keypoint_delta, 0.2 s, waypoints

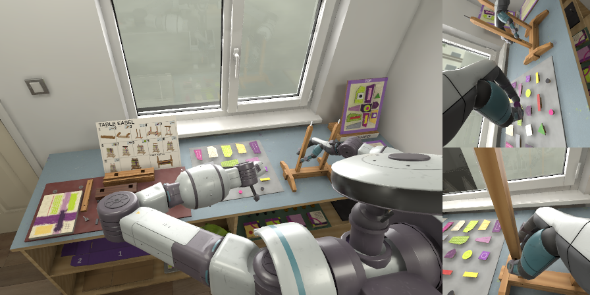R 446 953 1013, -64 77 -4, -7 -1 100, 29, tips 22 33 153, 30 82 155, 6 83 154. L 137 913 821, -30 85 44, -76 7 -65, 1, tips 22 -44 153, 24 -74 154, 9 -56 79. Base. Camera 1112, 1 67 75, 100 -2 0

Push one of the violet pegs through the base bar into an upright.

R501501499498499512500500488t500506500i500492500m500492500 L609544474484470537480474527t501489497i502512496m500501501 B500500500
